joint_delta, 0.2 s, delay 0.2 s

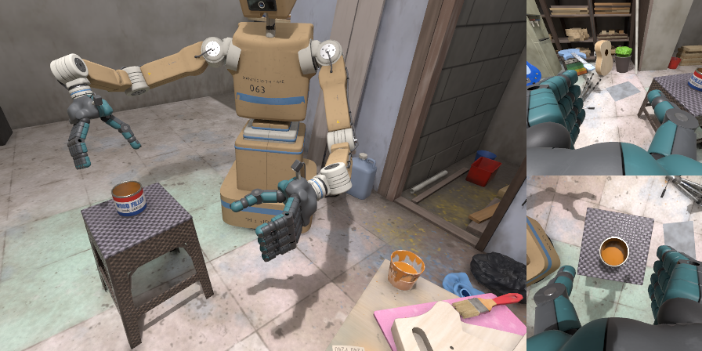R joints 45 69 83 87 -96 41, 640 -445 271, 21 37 -91, 87 -50 0, 150, tips 0 -89 181, 43 86 184, 14 86 184, -14 86 184, -43 86 184. L joints 51 20 70 82 -47 28, 839 78 226, 63 -75 -19, -76 -64 0, 128, tips 0 79 180, 43 -75 184, 14 -75 184, -14 -75 184, -43 -75 184. Torso joints 124. Camera 1368 196 697, -84 -15 -53, -18 98 1

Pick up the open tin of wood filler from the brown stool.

R494555531554532514501t500499500 L510516555482500543501t500500501i500500499m500500499r500500499l500500499 T458
